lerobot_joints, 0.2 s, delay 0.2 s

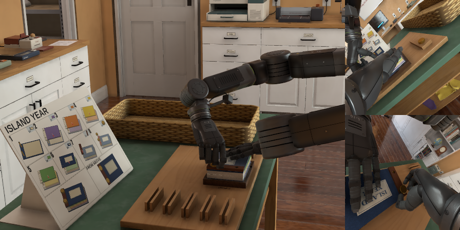R joints 83 27 -89 66 121 -78 -87, 501 -91 68, 0 1 -100, -50 87 1, 19, tips 16 23 107, 17 71 108, 7 44 74, -10 40 66, -21 39 60. L joints 76 -7 -110 101 -165 85 -77, 377 -179 22, 27 -10 -96, -90 33 -29, 30, tips 55 -104 75, 26 -143 97, 5 -153 102, -18 -145 97, -40 -121 88. Torso joints 278. Base. Camera 390 1337 667, 15 -94 -29, -99 -15 -3
{"right_j1.pos": 82.7, "right_j2.pos": 26.7, "right_j3.pos": -89.3, "right_j4.pos": 66.2, "right_j5.pos": 120.9, "right_j6.pos": -77.9, "right_j7.pos": -86.5, "right_grip.pos": 20, "right_thumb_x.pos": 16.4, "right_thumb_y.pos": 23.1, "right_thumb_z.pos": 106.6, "right_index_x.pos": 16.7, "right_index_y.pos": 70.9, "right_index_z.pos": 108.0, "right_middle_x.pos": 6.6, "right_middle_y.pos": 43.9, "right_middle_z.pos": 73.9, "right_ring_x.pos": -9.8, "right_ring_y.pos": 40.3, "right_ring_z.pos": 66.1, "right_little_x.pos": -21.5, "right_little_y.pos": 39.0, "right_little_z.pos": 59.8, "left_j1.pos": 76.0, "left_j2.pos": -6.8, "left_j3.pos": -109.8, "left_j4.pos": 101.0, "left_j5.pos": -164.6, "left_j6.pos": 84.9, "left_j7.pos": -77.3, "left_grip.pos": 31, "left_thumb_x.pos": 55.3, "left_thumb_y.pos": -103.7, "left_thumb_z.pos": 74.5, "left_index_x.pos": 26.3, "left_index_y.pos": -143.4, "left_index_z.pos": 96.5, "left_middle_x.pos": 4.6, "left_middle_y.pos": -153.2, "left_middle_z.pos": 101.9, "left_ring_x.pos": -17.5, "left_ring_y.pos": -145.2, "left_ring_z.pos": 97.2, "left_little_x.pos": -39.6, "left_little_y.pos": -120.9, "left_little_z.pos": 87.8, "t1.pos": 278.2, "forward.pos": 0.0, "left.pos": 0.0, "turn_left.pos": 0.0}

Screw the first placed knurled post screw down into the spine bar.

{"right_j1.pos": 83.0, "right_j2.pos": 24.9, "right_j3.pos": -89.3, "right_j4.pos": 63.5, "right_j5.pos": 120.8, "right_j6.pos": -81.4, "right_j7.pos": -90.5, "right_grip.pos": 20, "right_thumb_x.pos": 16.1, "right_thumb_y.pos": 22.9, "right_thumb_z.pos": 105.8, "right_index_x.pos": 16.4, "right_index_y.pos": 70.9, "right_index_z.pos": 108.0, "right_middle_x.pos": 6.6, "right_middle_y.pos": 43.9, "right_middle_z.pos": 74.0, "right_ring_x.pos": -9.8, "right_ring_y.pos": 40.4, "right_ring_z.pos": 66.1, "right_little_x.pos": -21.4, "right_little_y.pos": 39.5, "right_little_z.pos": 59.1, "left_j1.pos": 75.9, "left_j2.pos": -6.8, "left_j3.pos": -109.6, "left_j4.pos": 100.7, "left_j5.pos": -163.7, "left_j6.pos": 84.4, "left_j7.pos": -77.6, "left_grip.pos": 27, "left_thumb_x.pos": 55.5, "left_thumb_y.pos": -103.6, "left_thumb_z.pos": 74.6, "left_index_x.pos": 26.3, "left_index_y.pos": -143.3, "left_index_z.pos": 96.7, "left_middle_x.pos": 3.6, "left_middle_y.pos": -147.4, "left_middle_z.pos": 108.5, "left_ring_x.pos": -17.5, "left_ring_y.pos": -145.5, "left_ring_z.pos": 97.2, "left_little_x.pos": -39.5, "left_little_y.pos": -122.5, "left_little_z.pos": 85.4, "t1.pos": 278.1, "forward.pos": 0.0, "left.pos": 0.0, "turn_left.pos": 0.0}
